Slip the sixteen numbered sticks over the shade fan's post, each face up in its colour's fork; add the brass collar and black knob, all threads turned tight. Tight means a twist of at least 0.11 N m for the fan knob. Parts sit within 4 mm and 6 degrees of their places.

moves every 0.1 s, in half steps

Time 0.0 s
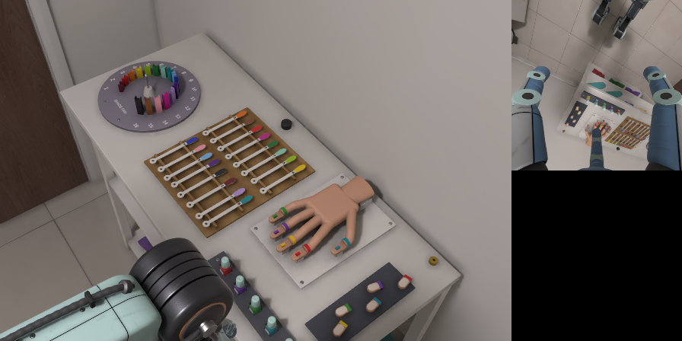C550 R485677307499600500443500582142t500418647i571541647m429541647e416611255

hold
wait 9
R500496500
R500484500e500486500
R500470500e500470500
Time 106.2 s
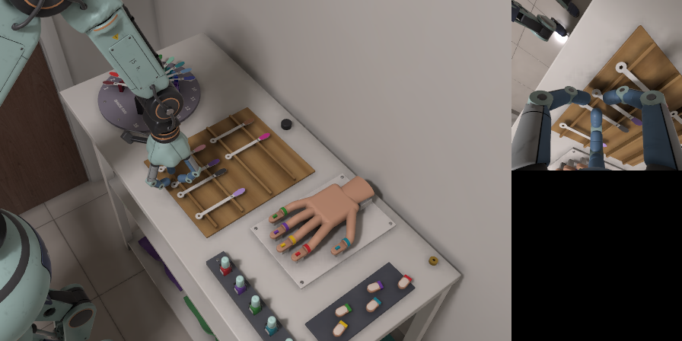C550 R457746445500600500569500572021t500481633i516509633m484509633e426604425

R500500500
hold
R500502500
R501512502500498500500
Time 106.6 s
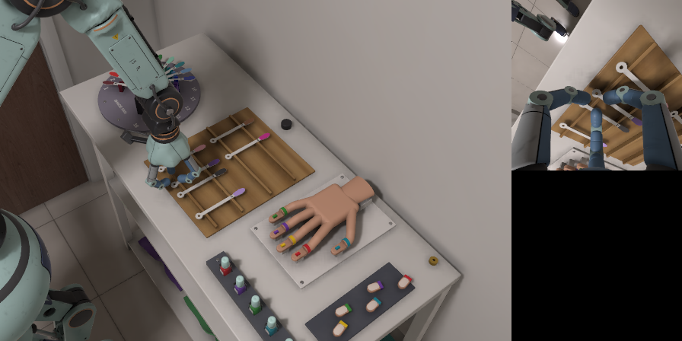C550 R457746445500600500569500572021t500481633i516509633m484509633e426604425

R501522502
R503526501500498500500
R503524501
R500516500
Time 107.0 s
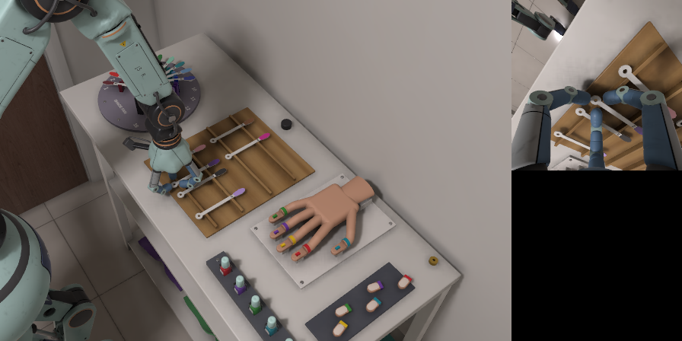C550 R457752446500600500568500573021t500481633i516509633m484509633e429608428

hold
hold
Rt500506500i495497500m505498500
hold
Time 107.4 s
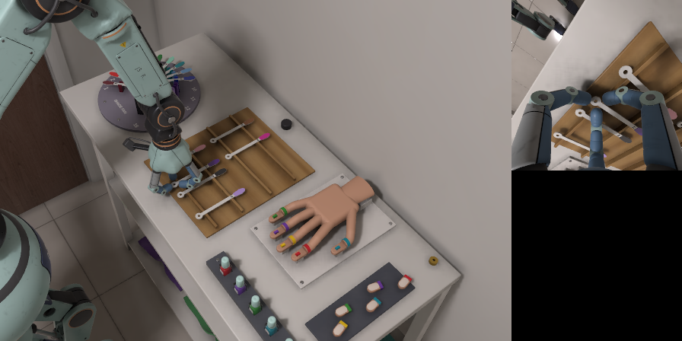C550 R457752446500600500568500573016t500484633i514508633m486508633e429608428

Rm505498500
Rt500504500i495497500m505497500
Rt500504500i495497500m504497500
Rt500500499i499499499m501499499
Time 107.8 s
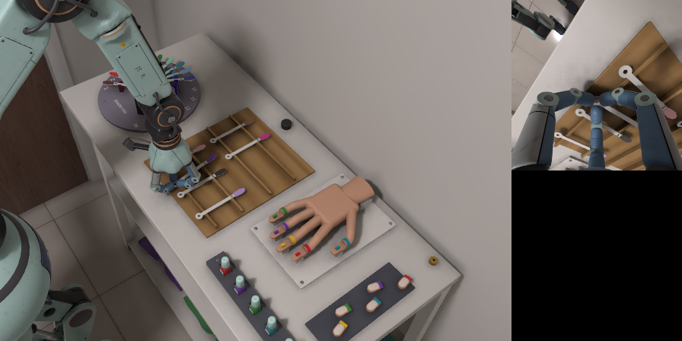C550 R457751446500600500568500573009t500488634i511506634m489506634e429608428

Rt500502497i496498497m504498497
Rt500503497i496498496m504498496
R500488500t500503498
R501462502
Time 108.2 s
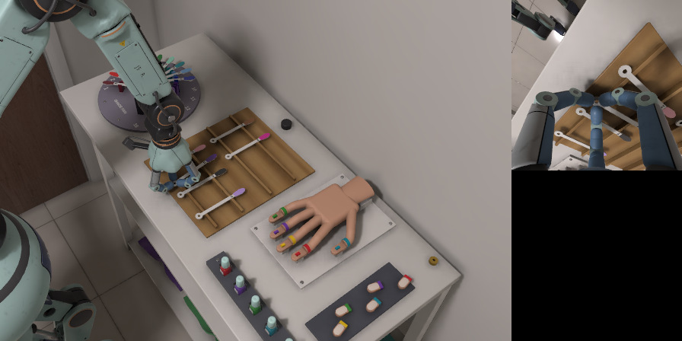C550 R457750446500600500568500573010t500487633i511506633m488506633e429608427

R497434516500506500500
R489416537500516500500
R480424568500524500500
R469454598500534500500
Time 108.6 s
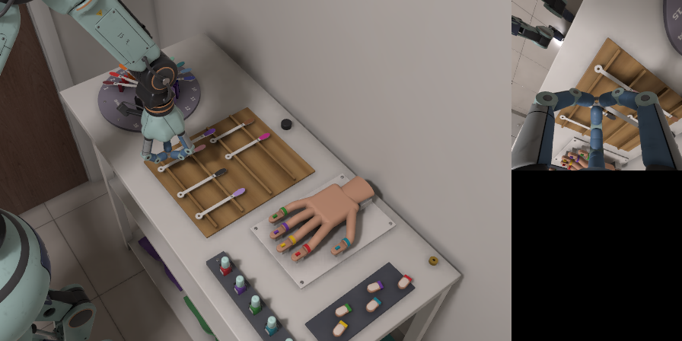C550 R454734456500600500578500563010t500487633i511506633m488506633e418599425

R463482619501540502500
R462496624501544502500
R462500624503548501500
R462502624503548501500
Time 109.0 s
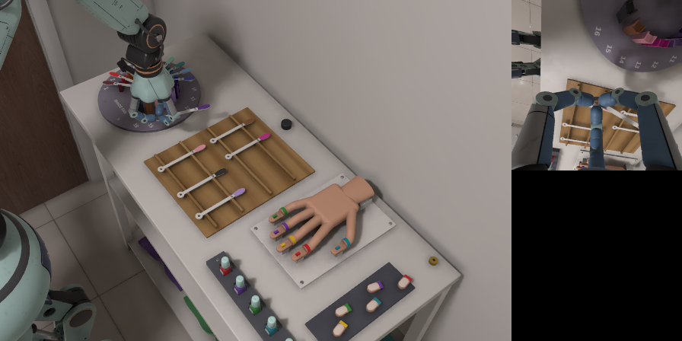C550 R446733483500600500594500534010t500487633i511506633m488506633e414602436

R464502623502546499500
R464500623502544499500
R464500621503540501500
R464500617503532501500
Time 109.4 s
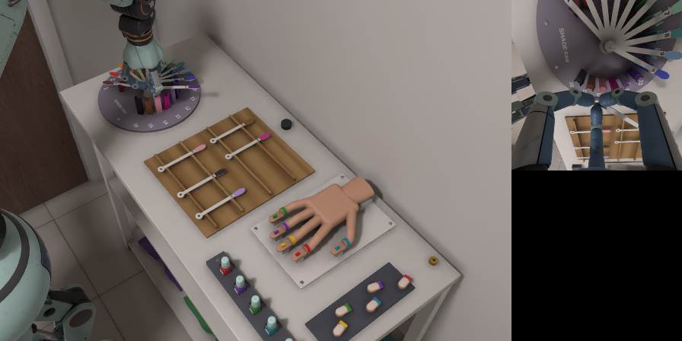C550 R438733509500600500600500504010t500487633i511506633m488506633e410610449

R468500603503524501500
R477502577
R486502547502504499500
R494500519
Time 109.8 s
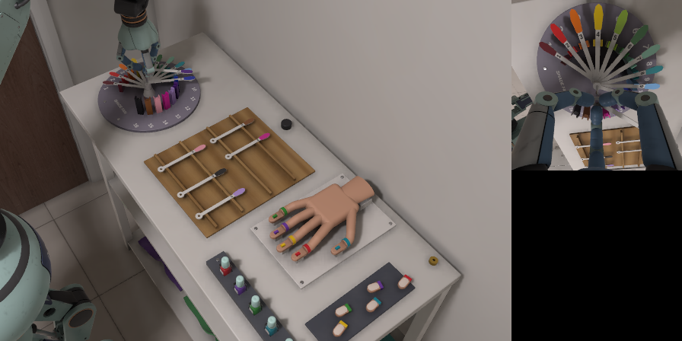C550 R433733524500600500600500495010t500487633i511506633m488506633e407618458

hold
hold
hold
R502502499501502502500
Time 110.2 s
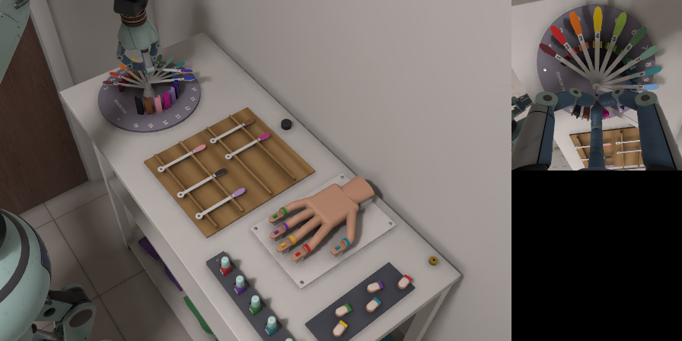C550 R433733524500600500600500495010t500487633i511506633m488506633e407618458

R502508499500504506500
R504510499501506508500
R502512499
R499512498
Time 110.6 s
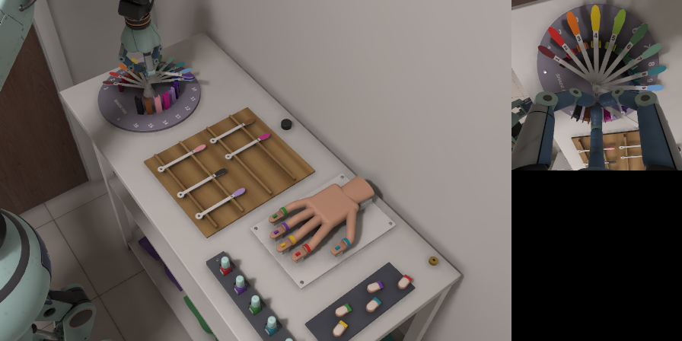C550 R434735523496600501600504492010t500487633i511506633m488506633e409620459

R497512499
R500510500
R500510500
R500512500
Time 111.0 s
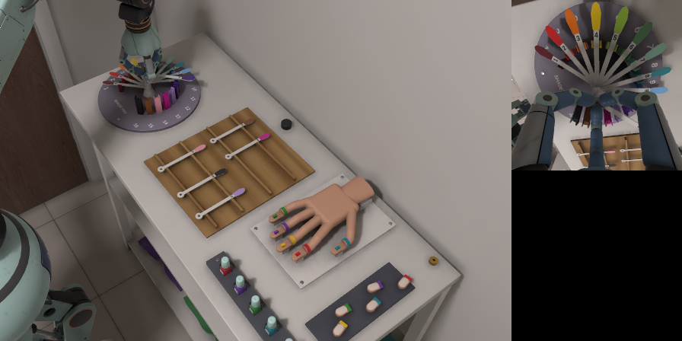C550 R434737523496600501600504492010t500487633i511506633m488506633e409621459

R500512500
R502514499
R500512500
R500500500
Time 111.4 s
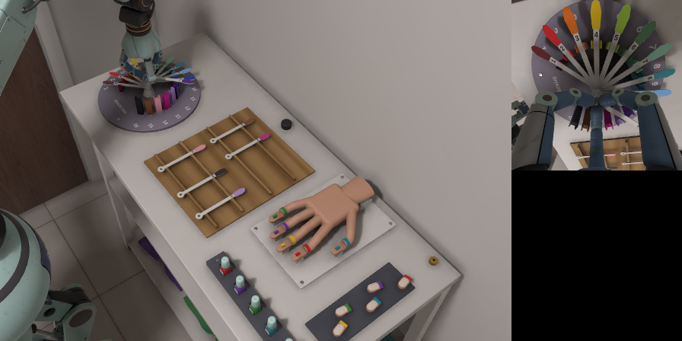C550 R434739523496600501600504492010t500487633i511506633m488506632e410622460

hold
hold
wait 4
R502506499
R500512500
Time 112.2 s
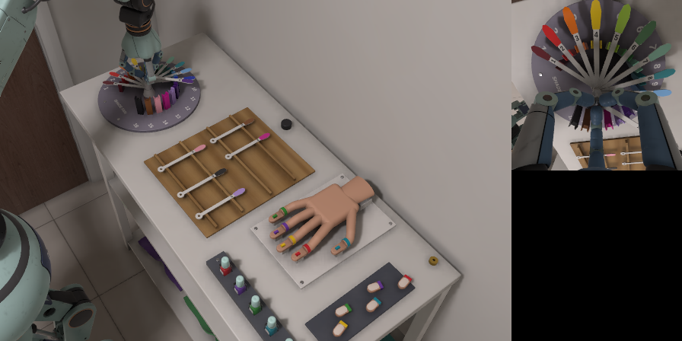C550 R434740523496600501600504492010t500487633i511506633m488506632e410622460

R500516500
R500516500
R500516500
R500514500499498498500
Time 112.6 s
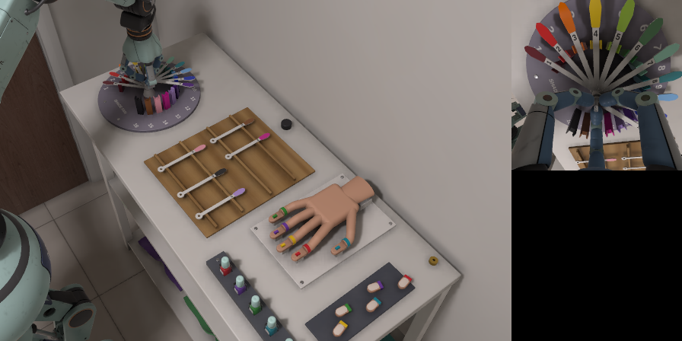C550 R434743523496600501600504492010t500487633i511506633m488506632e410624461

R502508499
R500502500500500500500
hold
hold
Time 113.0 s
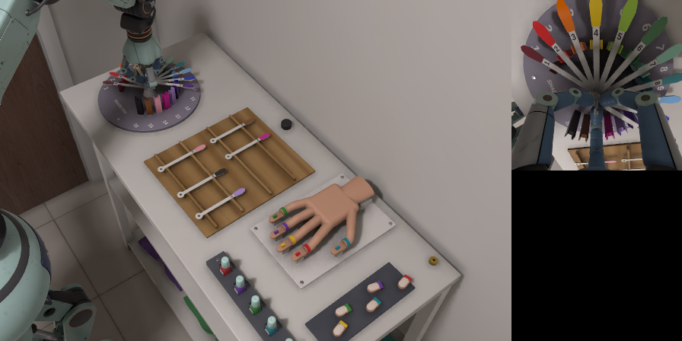C550 R434744523497600500600503493010t500487633i511506633m488506632e410625462

Rt500502498i497498498m503499498
R500498500t500501499i499499499m501500499
R502496499t500499500i501501500m499501500
R502492499t500497500i503502500m497502500
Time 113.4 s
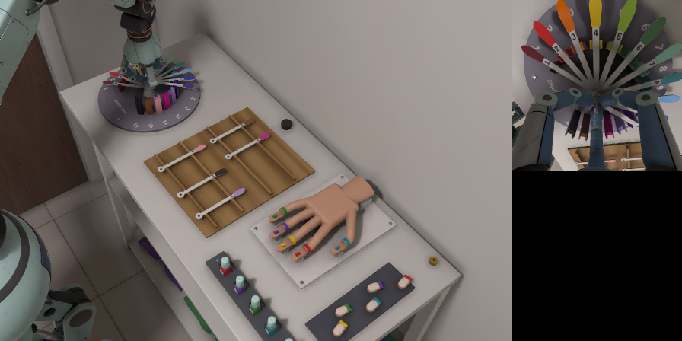C550 R434743523497600501600503493011t500486633i511506633m488507632e410625462

R501476497t500495500i505503500m495503500
R501458491t500495500m496502500
R512448460500498500500t500497500
R529452427500494500500
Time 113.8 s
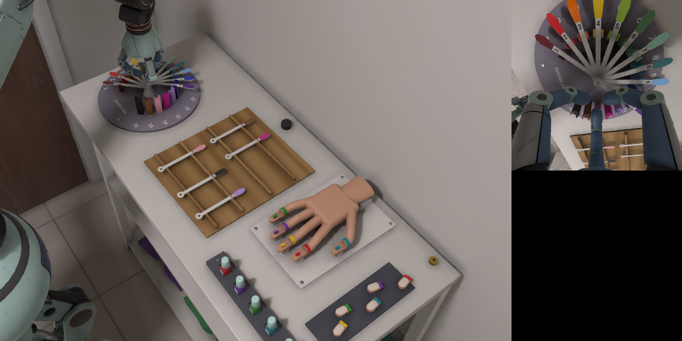C550 R436734518497600501600503494021t500481633i516509633m484509632e410618457

R539474401500486500500
R543496387499476498500
R545506380499468498500
R547508380499464498500
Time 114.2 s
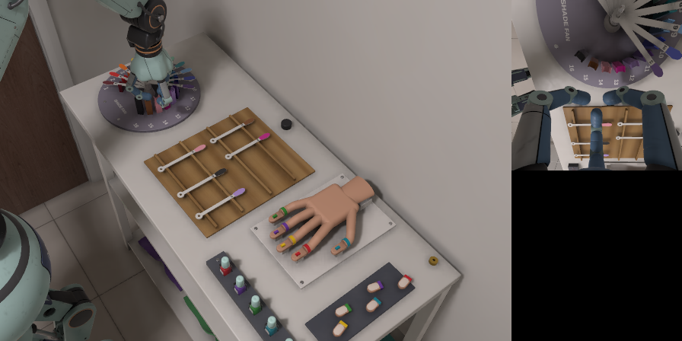C550 R445733493498600501599502513021t500481633i516509633m484509632e413608444

R547508380499462498500
R545508380499460498500
R545508380497458499500
R546508382497458497500
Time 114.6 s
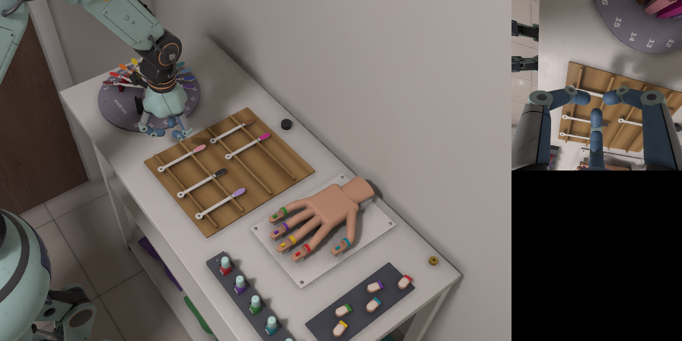C550 R455735467498600501591501542021t500481633i516509633m484509632e418602432

R546506382499458496500
R546506382499460498500
R545508380497464499500
R546510382497470499500
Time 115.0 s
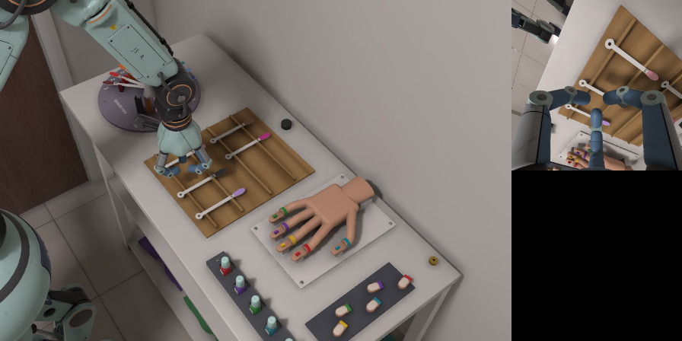C550 R465736442499600501575500566021t500481633i516509633m484509632e423600421

R543518387497478499500
R539530399497486499500
R526544433
R512546473497498499500
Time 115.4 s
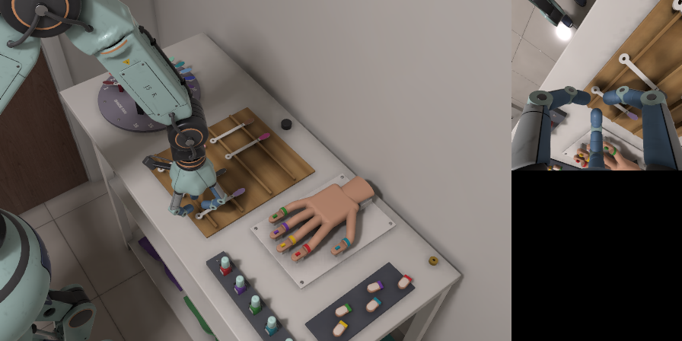C550 R472744424499600501569500572021t500481633i516509633m484509632e431603413

R504532492
R500512500
hold
hold
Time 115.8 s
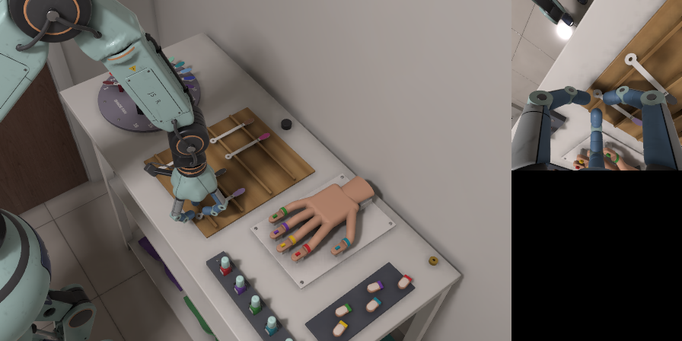C550 R472746423500600500569500572021t500481633i516509633m484509632e434606414

R501510502500498500500
R503522503
R503526503
R503524501
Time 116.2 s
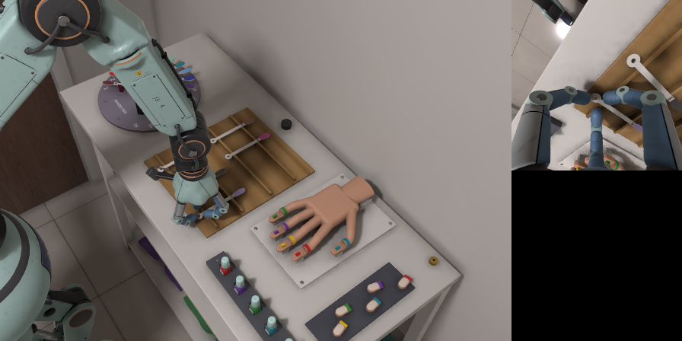C550 R472750424500600500569500573021t500481633i516509633m484509632e436608415

R500514500
hold
R500500500
hold
Rt500506500i496498500m504498500
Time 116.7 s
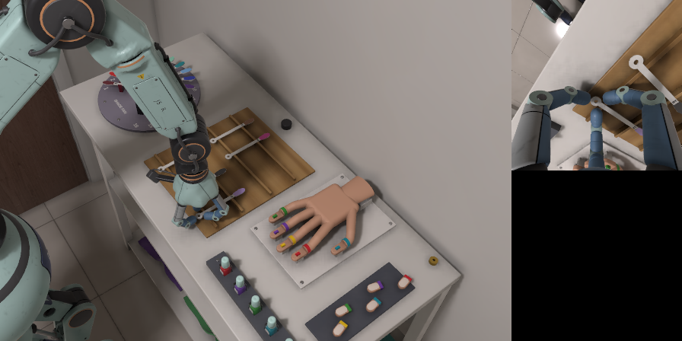C550 R472752424500600500569500573021t500482633i516509633m484509632e437610415

hold
Ri495498500m504498500
Rt500504500i495497500m504498500
Rt500504500i496497500m504498500
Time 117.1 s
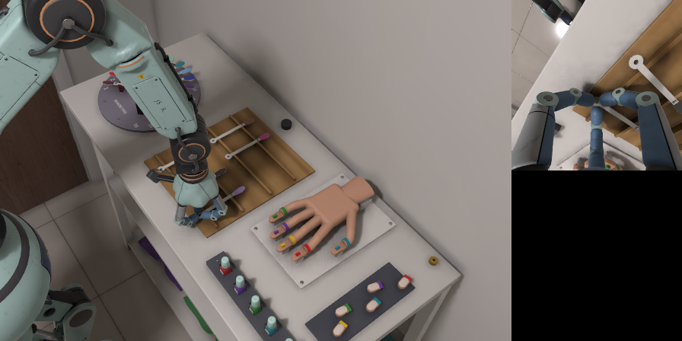C550 R472752424500600500569500573010t500488633i511507633m488507633e437610415

Rt500504500i500499500m504498500
Rt500501498i497498498m503499498
R500502500t500502496i496498496m504498496
R501498502i495497496
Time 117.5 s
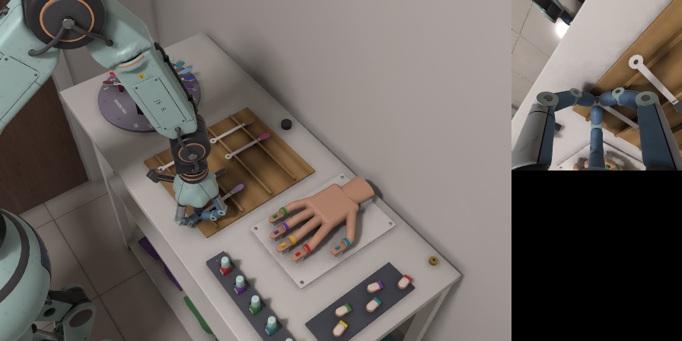C550 R472752424500600500569500573010t500488633i512506633m489506633e437610415

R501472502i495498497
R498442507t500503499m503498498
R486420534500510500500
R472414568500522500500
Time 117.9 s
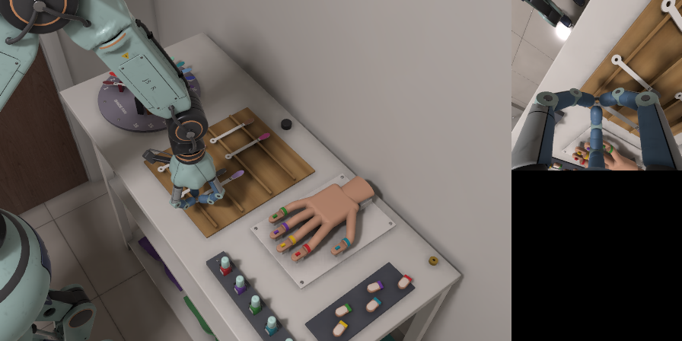C550 R471738429500600500572500569010t500488633i511507633m488506633e430602414

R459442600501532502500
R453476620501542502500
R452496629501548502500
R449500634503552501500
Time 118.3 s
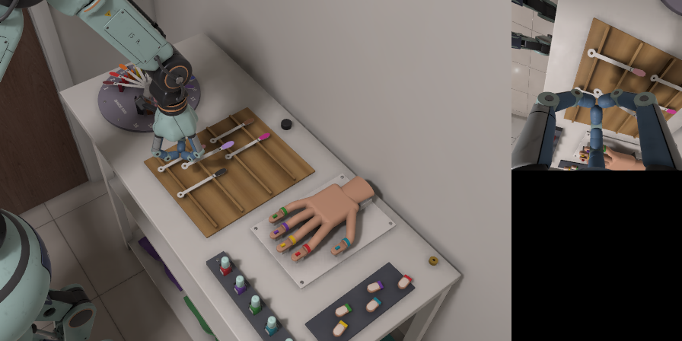C550 R460733455500600499590500543004t500490632i508505631m490505631e420599423

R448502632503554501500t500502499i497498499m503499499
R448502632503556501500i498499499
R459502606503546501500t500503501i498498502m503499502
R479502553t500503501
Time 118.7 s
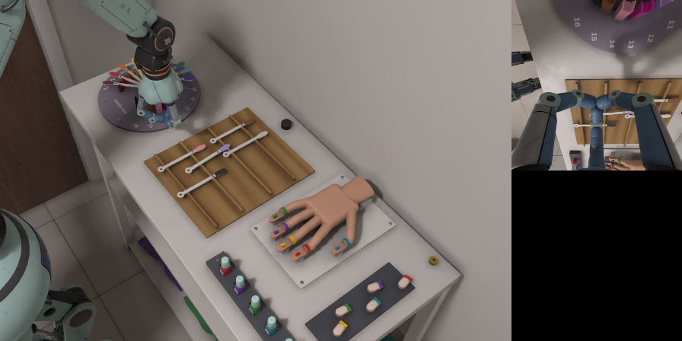C550 R451733479500600500600500509001t500492632i507504632m492504632e416603435

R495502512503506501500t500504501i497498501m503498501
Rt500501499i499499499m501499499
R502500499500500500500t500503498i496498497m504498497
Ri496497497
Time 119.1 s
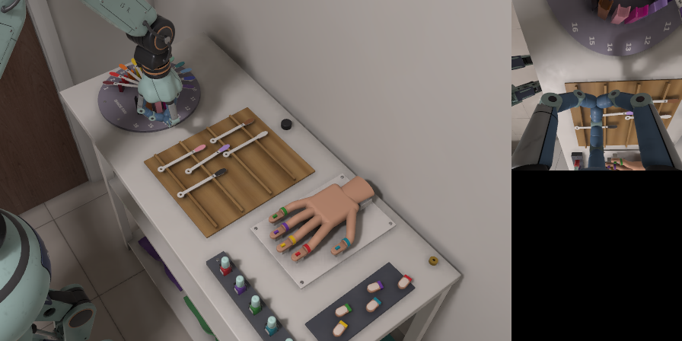C550 R451733479500600500600500509000t500492633i506504633m493504633e416603436

Rt500504498
hold
Rt500501498i498499498m502499498
R500498500t500495499i503502499m497502499
R500496500t500490500i509505499m492505499
R500496500t500490501i509505500m492505500
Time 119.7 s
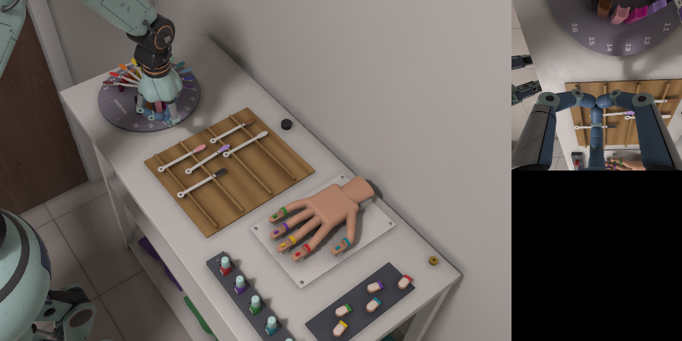C550 R451733479500600500600500509006t500488633i509505632m490506632e415603436

R508506485500494500500t500493500
R519518467500488500500
R530528448500464500500
R535534440500434500500
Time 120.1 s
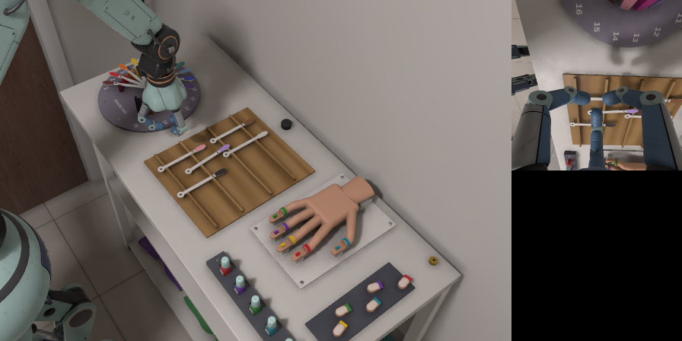C550 R454736473500600500598500522020t500481633i515509633m485509633e418604434

R536538436499416498500
R536538436499410498500
R531534441499430498500
R530532448500456500500
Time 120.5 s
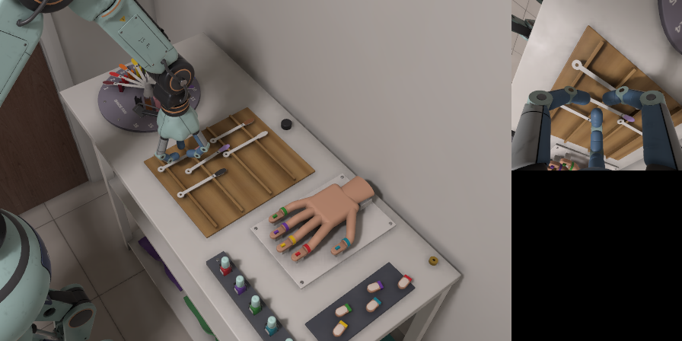C550 R462744459500600501570500572020t500481632i516509633m484509633e426607431

R521522466500478500500
hold
R499502498497498499500
R498500501
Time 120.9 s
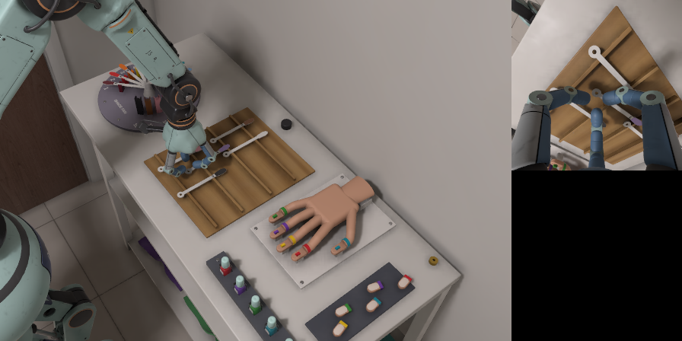C550 R464746455500600500562500579020t500481633i516509633m484509633e428609430

hold
hold
R500504500
R500508500
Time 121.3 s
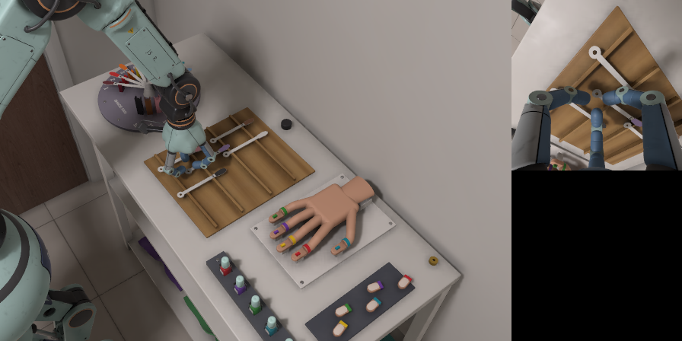C550 R464747455500600500562500579020t500481633i516509633m484509633e428609430

R501510502
R501512502
R501512502
R500510500
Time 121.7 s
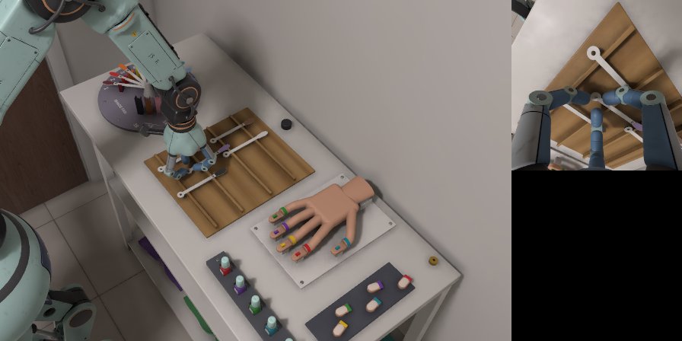C550 R465749455500600500562500579020t500481633i516509633m484509633e430610431

R500510500
R500512500
R500512500
hold
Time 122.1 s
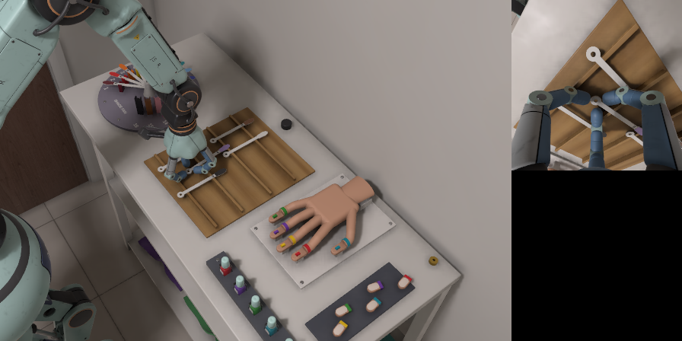C550 R464752455500600500562500579020t500481633i516509633m484509633e431612432

R500502500
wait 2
Rt500505500i496498500m504497500
hold
Rt500505500i496498500m504497500
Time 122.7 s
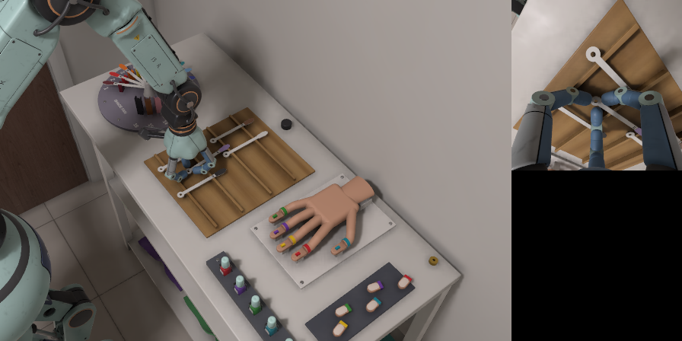C550 R464752455500600500562500579014t500485633i513508633m487507633e431612432

Rt500504500i496497500m505498500
Rt500504500i496497500m505498500
Rt500504500i498499500m505498500
Rt500501498i497498497m503499497
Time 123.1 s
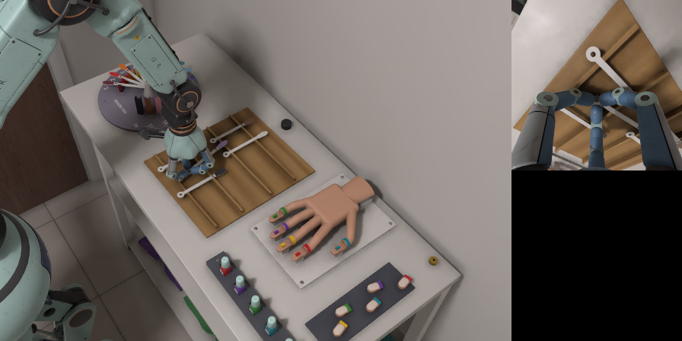C550 R464752455500600500562500579009t500487634i511506634m489506634e431612432

Rt500502497i495498496m504498496
R500484500
R501456502
R491430518500512500500i496498497
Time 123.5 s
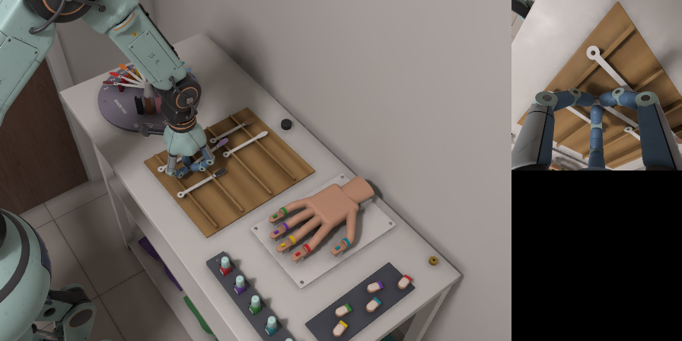C550 R465748456500600500562500579009t500487633i511506633m489506633e429609430

R477414545500530500500
R465426579500548500500
R453458608501564502500
R445488623501572502500
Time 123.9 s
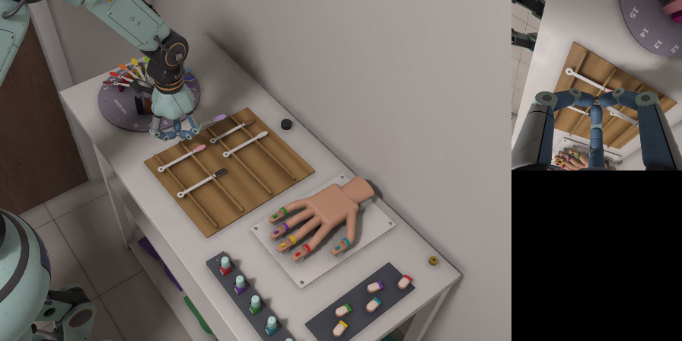C550 R457733471500600500584500554009t500487633i511507633m489506633e418603432

R442498626503578501500
R442500626503580501500
R442500626503578501500
R442502626503572501500
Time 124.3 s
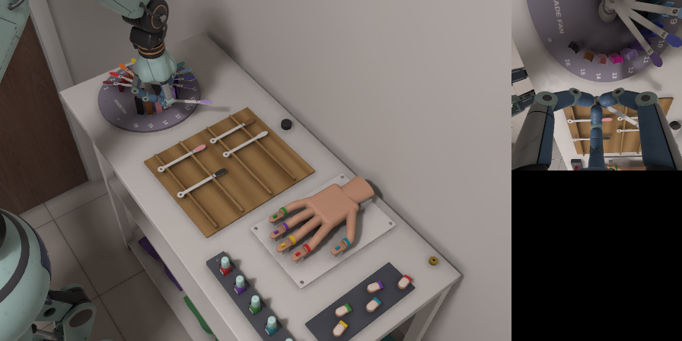C550 R445733498500600500600500499009t500487633i511507633m489506633e413609445

R443502622503562501500
R450502606500544500500
R463500581500524500500
R477500552503510501500
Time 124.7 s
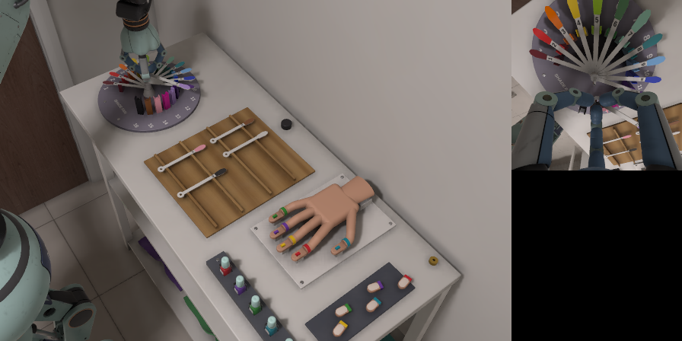C550 R435733521500600499594499466009t500487633i511507633m489506633e408617457

R490500522
hold
hold
hold
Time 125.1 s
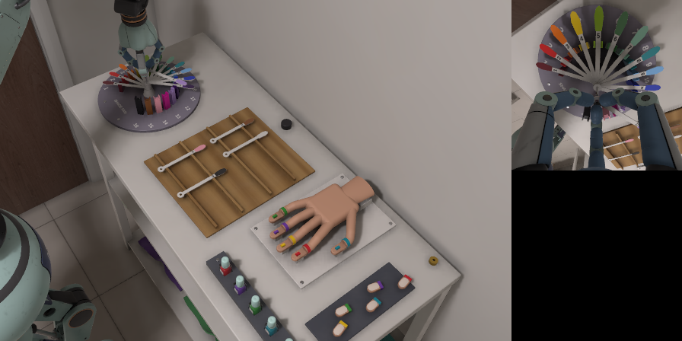C550 R433733524500600500594500465009t500487633i511507633m489506633e407618458

hold
R500502500499500498500
R501506497499502496500
R499510498499502496500
